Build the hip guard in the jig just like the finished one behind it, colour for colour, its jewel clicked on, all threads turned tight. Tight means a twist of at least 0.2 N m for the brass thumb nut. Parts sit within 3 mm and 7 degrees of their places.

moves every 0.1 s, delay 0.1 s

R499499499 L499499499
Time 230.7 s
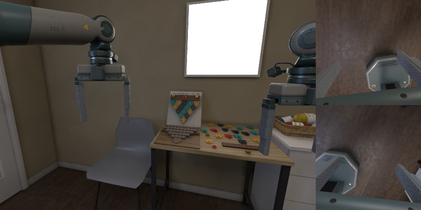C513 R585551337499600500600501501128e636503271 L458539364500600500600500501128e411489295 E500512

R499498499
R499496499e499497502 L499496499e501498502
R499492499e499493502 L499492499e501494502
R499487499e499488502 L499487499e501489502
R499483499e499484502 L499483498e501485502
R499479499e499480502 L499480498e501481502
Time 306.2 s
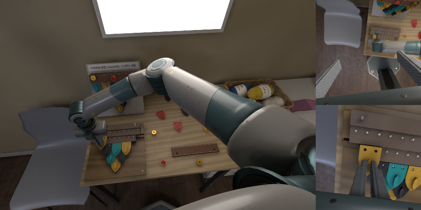C551 R428680331500600500599500512009e506581345 L410523341500600500593500538128e392473259 E479550

R501506499
hold
hold
hold
R502499500500500500519
hold
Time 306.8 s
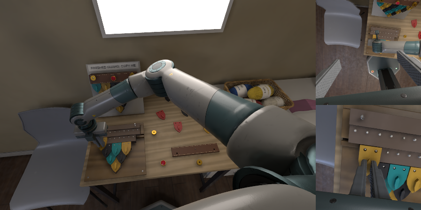C551 R428682331500600500599500512009e506582344 L410523341500600500593500538128e392473259 E479550

hold
R501499499
R501497499
R502487500
R506475503
R520468514
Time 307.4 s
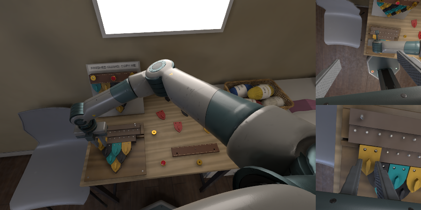C551 R428681331500600500599500512028e506582345 L410523341500600500593500538128e392473259 E479550

R536468524500501500500
R550477535
R557487540
R559494542499501500500e555488520
R560497542499502499500
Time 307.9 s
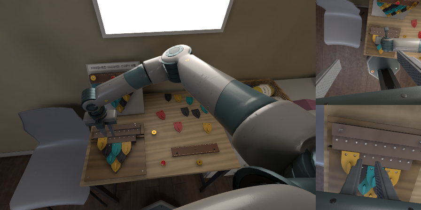C551 R442671342500600501599500511028e521573354 L410523341500600500593500538128e392473259 E479550

R560498542500502499500
R560499542
R560499542500501500500
R561499543500502500500
R561499543
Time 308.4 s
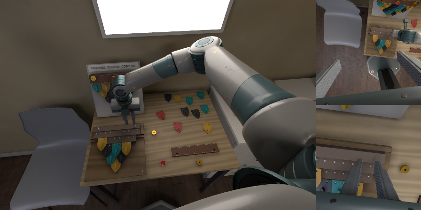C551 R466671360500600500600500509028e545570360 L410523341500600500593500538128e392473259 E479550

R560499543
R557499545500502500500
R555499547
R552499551
R550499553500501499500e523499497
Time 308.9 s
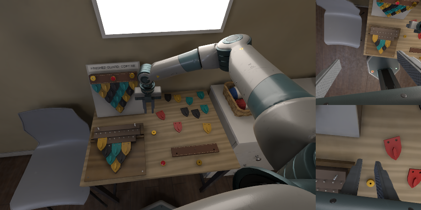C551 R490671379499600500600501506028e566568360 L410523341500600500593500538128e392473259 E479550

R545499557e513499498
R541499559501502499500
R536501562501502500500
R532506562501502500500
R528520556
